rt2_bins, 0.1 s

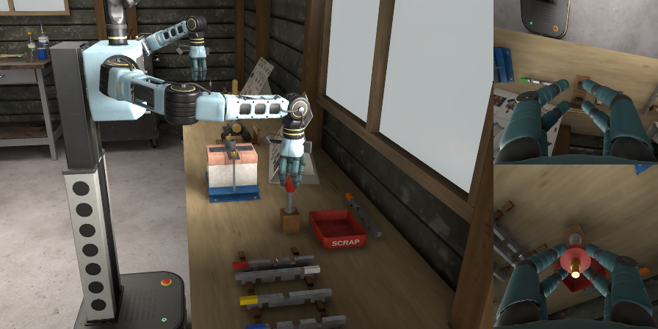R 565 -409 165, 0 0 -100, 49 87 0, 24, tips 20 -20 130, 19 20 131, -19 17 130, -19 -17 130. L 327 362 331, 0 0 -100, -18 98 0, 18, tips 19 17 131, 19 -18 131, -19 -17 131, -19 17 131. Base. Camera 274 -1536 677, 13 92 -37, 99 -14 0

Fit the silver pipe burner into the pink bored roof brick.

0 128 128 135 128 128 128 234 128 128 128 128 127 127 128 128 127 128 128 128 128 128 128 128 128 128 214 128 128 128 128 128 128 128 128 128 128 128 128 128 128 128
